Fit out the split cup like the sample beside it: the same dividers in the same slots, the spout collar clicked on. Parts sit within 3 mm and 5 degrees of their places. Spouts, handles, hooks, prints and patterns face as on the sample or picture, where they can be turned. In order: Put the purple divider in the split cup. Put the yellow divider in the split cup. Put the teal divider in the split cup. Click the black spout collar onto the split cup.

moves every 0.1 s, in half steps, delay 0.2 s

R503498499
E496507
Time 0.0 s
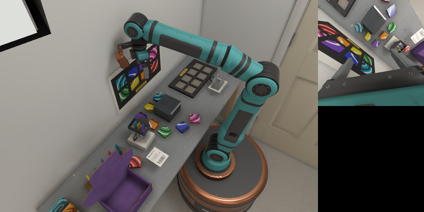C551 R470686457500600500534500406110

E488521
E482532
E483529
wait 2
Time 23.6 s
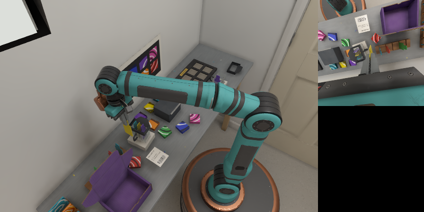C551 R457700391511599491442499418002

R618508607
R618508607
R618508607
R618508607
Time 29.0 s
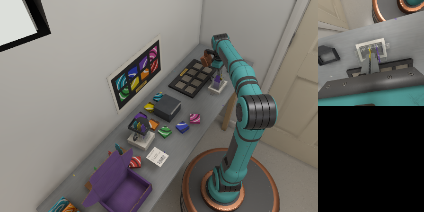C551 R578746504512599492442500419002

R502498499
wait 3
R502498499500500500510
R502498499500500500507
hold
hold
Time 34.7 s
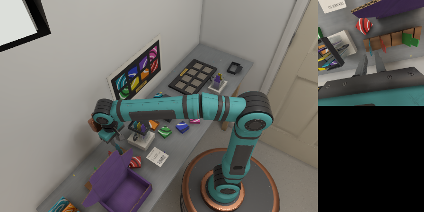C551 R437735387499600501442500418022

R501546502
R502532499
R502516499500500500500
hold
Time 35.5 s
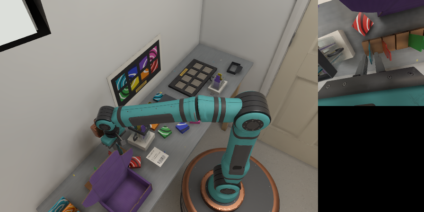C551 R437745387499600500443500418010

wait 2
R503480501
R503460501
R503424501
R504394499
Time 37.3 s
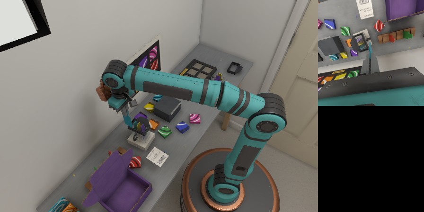C551 R455698403499600500443499418002

R625512603
R625514603
R627514604
R627514604
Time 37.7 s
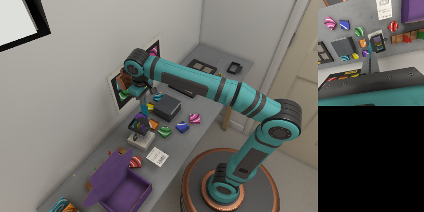C551 R474699418499600500443499418002

R627514604
R625512605
R625512605
R625514605
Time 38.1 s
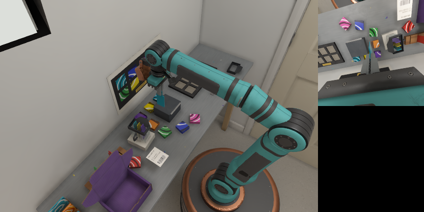C551 R493701434499600500442499418002

R625514605
R628514606
R628514606
R626514607
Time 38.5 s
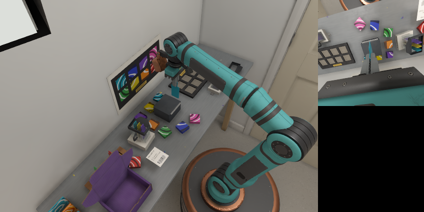C551 R511703450499600500442499418002

R626514607
R626514607
R626514607
R628514606
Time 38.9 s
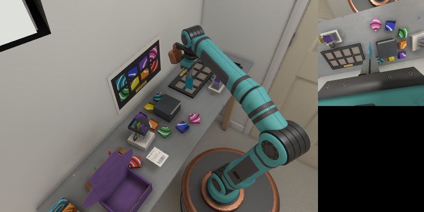C551 R530705466498600500442499418002

R628514606
R626514607
R626514607
R626516607
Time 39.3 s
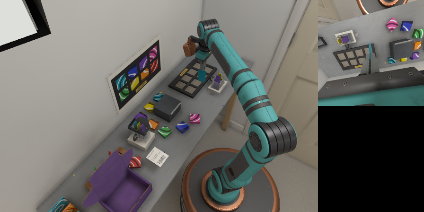C551 R548707482498600500442499418002

R623520602
R617528596
R597548579
R572566557
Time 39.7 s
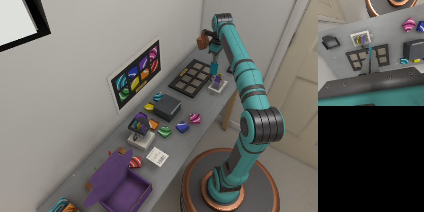C551 R567710497498600500442499418002

R543570533
R522562517
R510542508500502500500
hold
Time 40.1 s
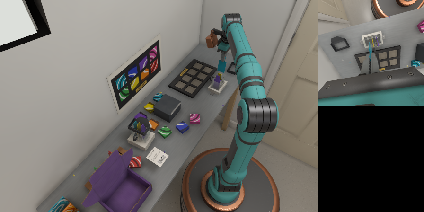C551 R579718508499600500442499418002

hold
hold
hold
hold
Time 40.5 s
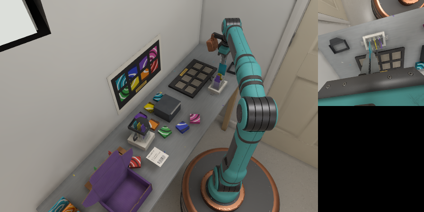C551 R580723509499600500442499419002

R500506497502498499500
R499514496
R499524496
R500530497
R500544497
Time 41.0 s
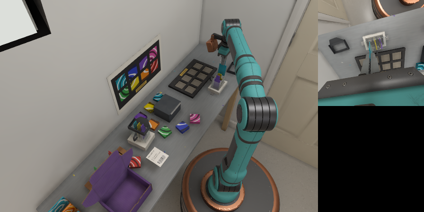C551 R580725509499600501442500418002

R502558499
R502574499
R502584499
R502578499
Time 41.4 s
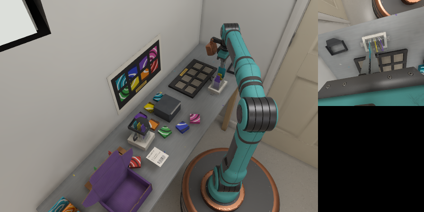C551 R580731509500600501442500418002

R500568497
R500552497
R500538497
R502524499
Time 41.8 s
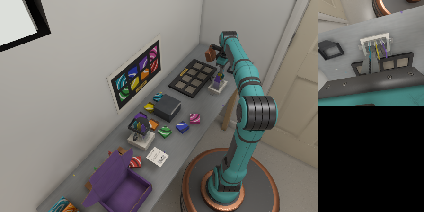C551 R580743509500600501442500418002

hold
hold
hold
R502498499
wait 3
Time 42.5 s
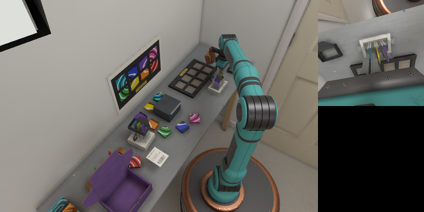C551 R580746509499600501442500418002

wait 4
R502498499500500500510
R502498499500500500507
hold
hold
R500494497
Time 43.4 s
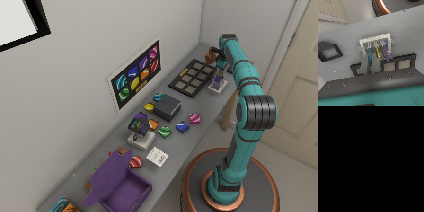C551 R580746509499600501442500418008

R500484497
R500466497
R502442499
R504426502501500502500
R511430512505500507500
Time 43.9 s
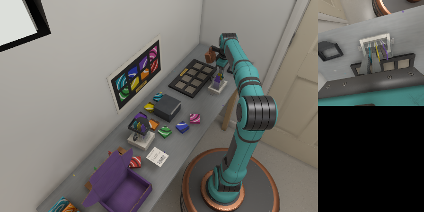C551 R580743509499600501442500418008

R520450525509498513540
R535482544515498521540
R548508559521496530540
R557526572525496536540
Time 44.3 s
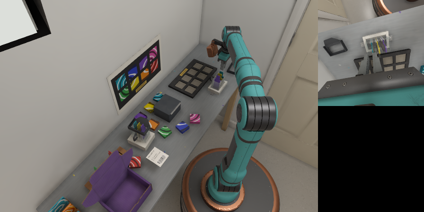C551 R582734511496600503443500418023

R564534580528494541540
R568536585530494542537
R569536586531494544500
R569536586532496544500
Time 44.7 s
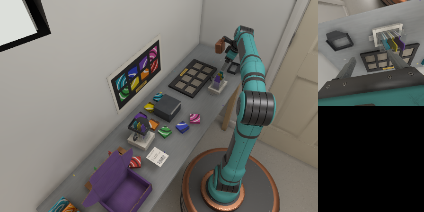C551 R590737522477596515445499417102

R569536585530496543500
R567538581529496543500
R564544577527496540500
R552560563521496534500
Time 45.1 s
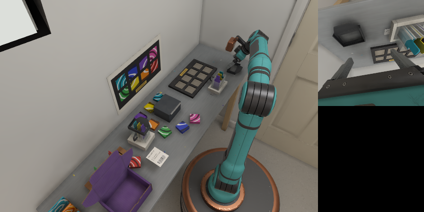C551 R600743535455585528447500415110

R540574547516498526500
R524572528511498517500
R512560514
R504536504
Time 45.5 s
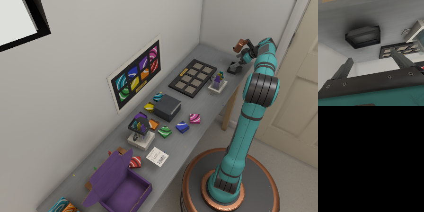C551 R608753545440572535449500414110

R502518499
hold
hold
hold
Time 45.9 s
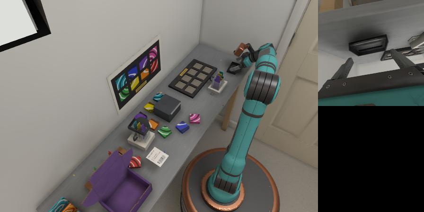C551 R609759546438569537449500414110

hold
hold
hold
R496496497
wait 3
R499498498
R499506498
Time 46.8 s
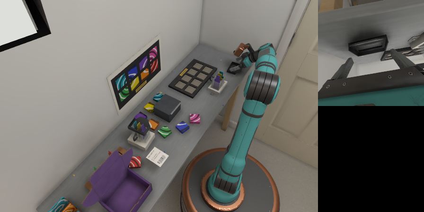C551 R609759546438570537449500414110

R496514497
R496524497
R496528497
R499528498
R499524498
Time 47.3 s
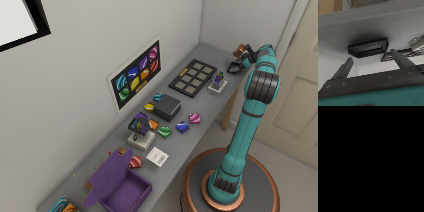C551 R609762546438570537449500414110

R499516498
hold
hold
R498498496500500500460
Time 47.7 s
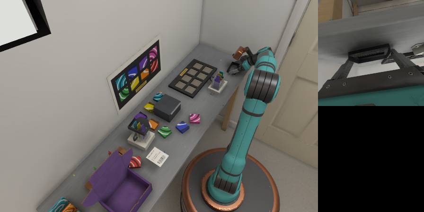C551 R609766546438570537449500414110

R498498496500500500460
R499498498500500500460
R499498498500500500490
R499498498500500500490
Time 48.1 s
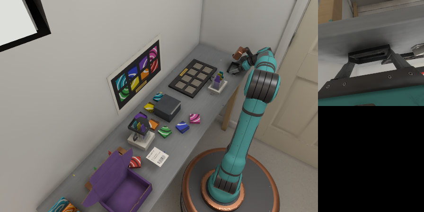C551 R609766546438570537449500414097

R499498498500500500490
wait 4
R499482498
R499466498
R498436496
R496412491500502500500
R487390482
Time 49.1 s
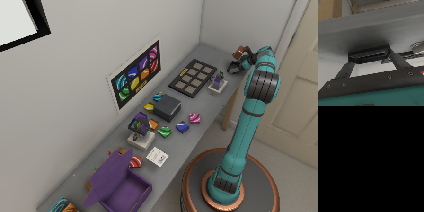C551 R609764546438570536449500414096

R477378471497502499500
R460380453497502499500
R447392435496504497500
R431412418496504497500
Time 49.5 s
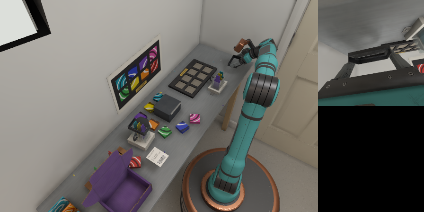C551 R607748544439570536449500414096

R421434404494506497500
R412458395494506497500
R412474391494506497500
R409484390494506497500
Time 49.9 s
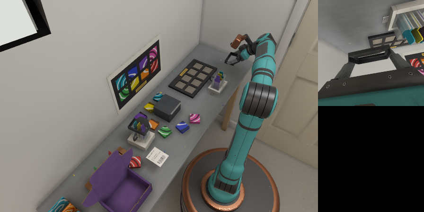C551 R597735532441572536446498416096

R415488394494506497500
R421490404494506497500
R436494419495504499500
R456504443
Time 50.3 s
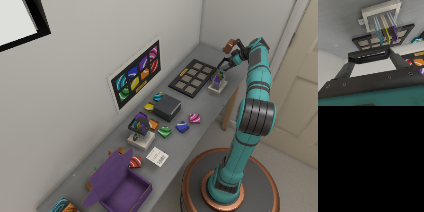C551 R583732516443574536443497418096

R472514463497502499500
hold
hold
R500502496
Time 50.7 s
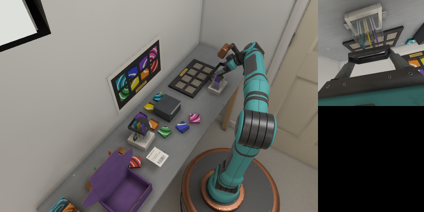C551 R576733507445575535442495419096

hold
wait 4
R503498501
R506500501
hold
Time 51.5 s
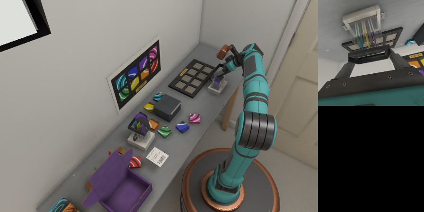C551 R575734506445576535442495419096

hold
R502498499
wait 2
R501504497
R501512497499498503500
R501524497
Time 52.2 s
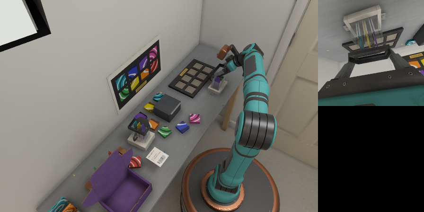C551 R576734507445576535442495419096

R501532497
R502536499500500500500
R501536497
R502532499
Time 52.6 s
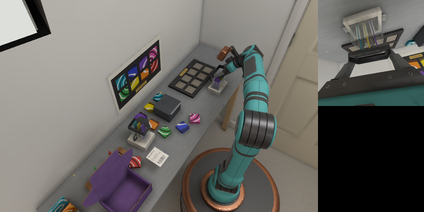C551 R576737507444575535442494419096

R501526497
R502520499
R501512497
R502506496
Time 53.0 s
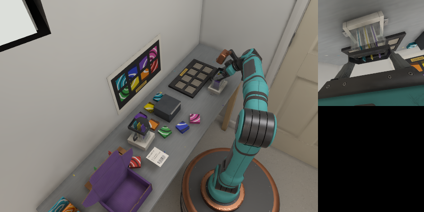C551 R576743506444575535442495419096

R500502493
R502500492503500501500
R502500492504500502500
R502500492508500505500
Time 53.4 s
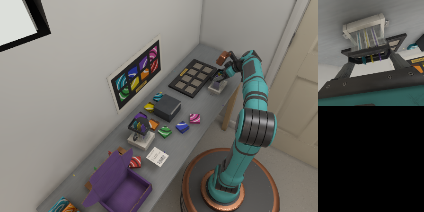C551 R576745506444575535442495419096

R503502493510500505500
R502504496513500506500
R502506496513500506500
R502510499
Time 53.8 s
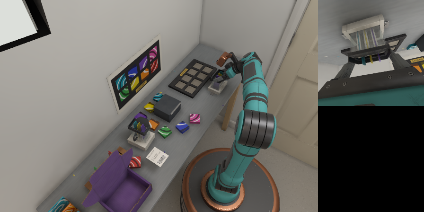C551 R576745505443573537442497419096

R502512499
R500514500
R500516500
R500520500
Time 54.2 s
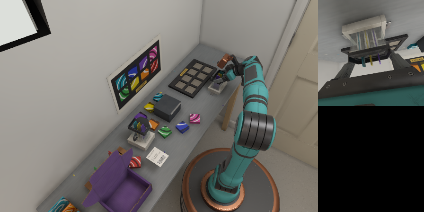C551 R576746505441570541442500418096

R500526500
R500528500
R500530500
hold
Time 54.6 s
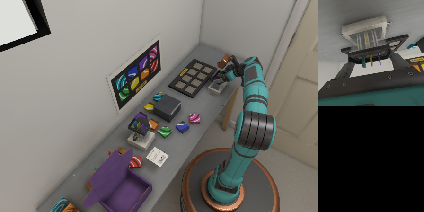C551 R576747505441569542442500418096

hold
R500520500
R500512500
R500504500
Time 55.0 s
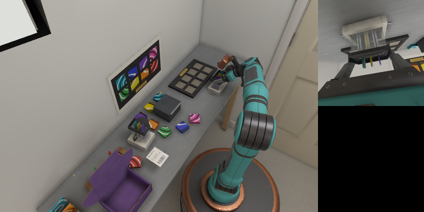C551 R576747505441568543442501418097

R500498500
R500494500
R502490499
hold
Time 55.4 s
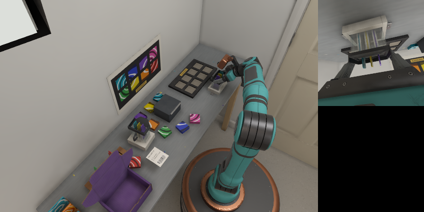C551 R576747505441569542442500418096

hold
R501494497
hold
hold
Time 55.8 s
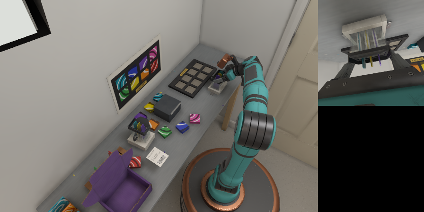C551 R576746505441569542442500418096

R501500497
R501502497
R501504497
R501502497500500500514
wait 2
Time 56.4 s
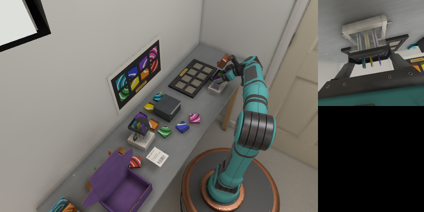C551 R576746505441570542442500418096

hold
R502496499
R502482499
R503462498
R510432494
